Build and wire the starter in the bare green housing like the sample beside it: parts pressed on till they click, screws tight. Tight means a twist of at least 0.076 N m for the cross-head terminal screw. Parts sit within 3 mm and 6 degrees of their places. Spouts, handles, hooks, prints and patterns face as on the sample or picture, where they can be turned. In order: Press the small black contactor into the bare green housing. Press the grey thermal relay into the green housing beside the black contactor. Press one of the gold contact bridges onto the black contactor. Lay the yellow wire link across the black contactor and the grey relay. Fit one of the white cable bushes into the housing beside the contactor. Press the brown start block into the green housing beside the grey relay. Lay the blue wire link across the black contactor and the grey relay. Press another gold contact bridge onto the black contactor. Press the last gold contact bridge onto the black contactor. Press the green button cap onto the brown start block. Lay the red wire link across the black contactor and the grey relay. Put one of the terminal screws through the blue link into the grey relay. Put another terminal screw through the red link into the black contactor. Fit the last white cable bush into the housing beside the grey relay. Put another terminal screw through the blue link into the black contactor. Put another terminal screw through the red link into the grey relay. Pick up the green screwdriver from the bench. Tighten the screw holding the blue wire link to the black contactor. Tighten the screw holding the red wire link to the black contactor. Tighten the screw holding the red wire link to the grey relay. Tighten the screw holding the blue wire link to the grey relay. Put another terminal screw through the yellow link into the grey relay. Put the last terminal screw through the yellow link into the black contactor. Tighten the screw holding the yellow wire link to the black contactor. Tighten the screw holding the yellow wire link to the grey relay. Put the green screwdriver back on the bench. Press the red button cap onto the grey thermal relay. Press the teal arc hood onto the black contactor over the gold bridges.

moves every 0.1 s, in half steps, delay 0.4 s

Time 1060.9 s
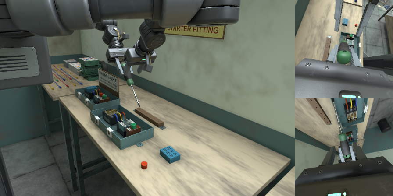C522 R488552453464574556415500447054e535491356 L482557462538571440416500446033e411501546

R477544532
R477544534
R481536527
R487522517
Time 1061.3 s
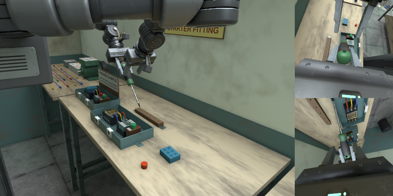C522 R487555455464574556416499446054e535493359 L482557462538571440416500446033e411501546

hold
R497502501
R500500500
R500500500500500500460
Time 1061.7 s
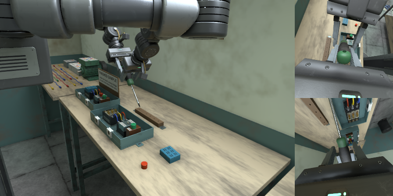C522 R483562461463574556416499446054e534498366 L482557462538571440416500446033e411501546

R500498500500500500460
R500498500500500500460
R500500500500500500460
R500500500500500500465
hold
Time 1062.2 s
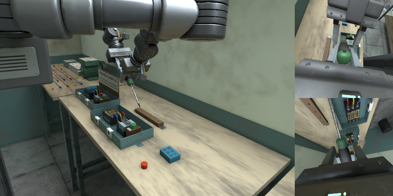C522 R483562461463574556416499446054e534499366 L482557462538571440416500446033e411501546

L502500501501498498520
hold
hold
hold
L498500499500500500500
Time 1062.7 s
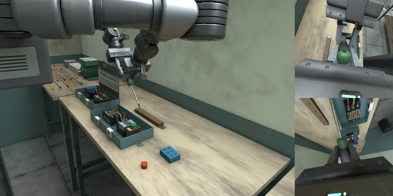C522 R483562461464574556416500446031e534499366 L482557462538571440415500447033e411501546

hold
L496494505
L493482514
L483466528
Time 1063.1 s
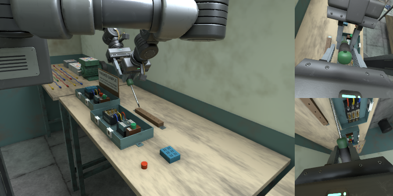C522 R483562461463574556416499446031e534499366 L483557462539571441416501446053e411501546

L472448541
L469446544
L475454538
L485472522
